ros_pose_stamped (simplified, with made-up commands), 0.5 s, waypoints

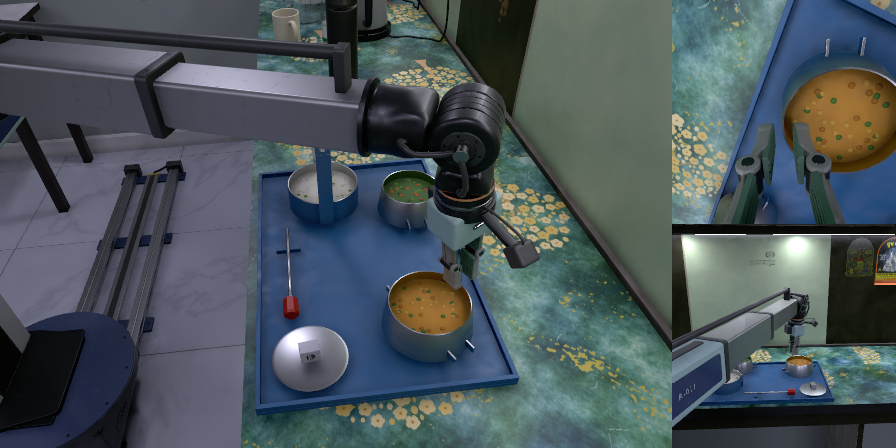R 920 -368 88, 12 6 -99, -89 -43 -13, 16. Camera 726 -807 574, 5 75 -66, 99 -10 -4
pose: {position: {x: 0.9196, y: -0.3678, z: 0.0882}, orientation: {x: -0.844, y: 0.532, z: -0.033, w: 0.058}}
gripper: {position: 0.0156}

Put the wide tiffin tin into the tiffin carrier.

pose: {position: {x: 0.9223, y: -0.3670, z: 0.0646}, orientation: {x: -0.844, y: 0.533, z: -0.033, w: 0.058}}
